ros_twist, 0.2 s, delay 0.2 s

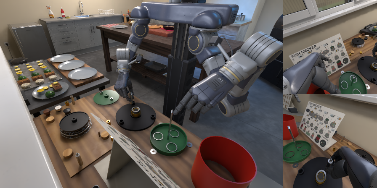R 363 31 135, -16 37 -91, 92 40 0, 2, tips 15 36 124, 16 61 125, 7 45 63, -10 43 56, -22 42 51. L 372 352 282, -5 -37 -93, -99 13 0, 72, tips 15 12 123, 15 -106 124, 6 -44 75, -10 -40 66, -21 -39 60. Base. Camera 741 526 582, -56 -61 -56, -74 67 0

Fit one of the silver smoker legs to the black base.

right_twist: {linear: {x: -0.115, y: 0.139, z: -0.117}, angular: {x: -0.01, y: 0.00, z: 0.22}}
right_gripper: {position: 0.000}
right_thumb: {thumb_x: 0.000, thumb_y: 0.000, thumb_z: 0.000}
right_index: {index_x: 0.000, index_y: 0.000, index_z: 0.000}
right_middle: {middle_x: 0.000, middle_y: 0.000, middle_z: 0.000}
right_ring: {ring_x: 0.000, ring_y: 0.000, ring_z: 0.000}
right_little: {little_x: 0.000, little_y: 0.000, little_z: 0.000}
left_twist: {linear: {x: 0.000, y: 0.000, z: 0.000}, angular: {x: 0.00, y: 0.00, z: 0.00}}
left_gripper: {position: 0.072}
left_thumb: {thumb_x: 0.000, thumb_y: 0.000, thumb_z: 0.000}
left_index: {index_x: 0.000, index_y: 0.000, index_z: 0.000}
left_middle: {middle_x: 0.000, middle_y: 0.000, middle_z: 0.000}
left_ring: {ring_x: 0.000, ring_y: 0.000, ring_z: 0.000}
left_little: {little_x: 0.000, little_y: 0.000, little_z: 0.000}
cmd_vel: {linear: {x: 0.000, y: 0.000}, angular: {z: 0.00}}
